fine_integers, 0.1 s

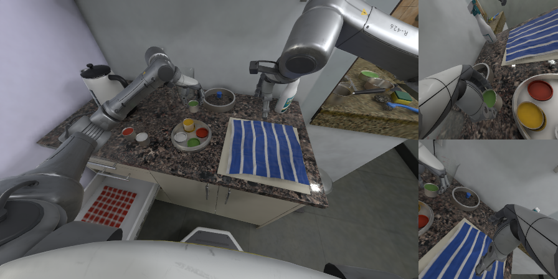R 551 -112 1086, 0 0 -100, 100 0 0, 104, tips 9 -10 133, 25 112 135, 7 113 135, -11 113 131. L 672 157 971, 0 0 -100, -56 83 0, 42, tips 14 -21 134, 25 -78 135, 6 -81 136, -11 -74 131. Base. Camera 133 10 1380, 63 8 -77, 13 -99 0
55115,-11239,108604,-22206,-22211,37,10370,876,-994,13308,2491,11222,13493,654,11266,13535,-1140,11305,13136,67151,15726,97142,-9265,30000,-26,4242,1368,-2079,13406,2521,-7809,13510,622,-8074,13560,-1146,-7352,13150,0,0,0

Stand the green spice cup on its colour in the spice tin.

55084,-11213,108625,-22215,-22218,22,10370,877,-993,13308,2491,11221,13493,655,11266,13535,-1140,11305,13136,63122,14981,98449,-8479,30241,-24,2783,1468,-4279,12906,2371,-6599,13218,619,-7155,13354,-1148,-7345,13153,0,-1,-1
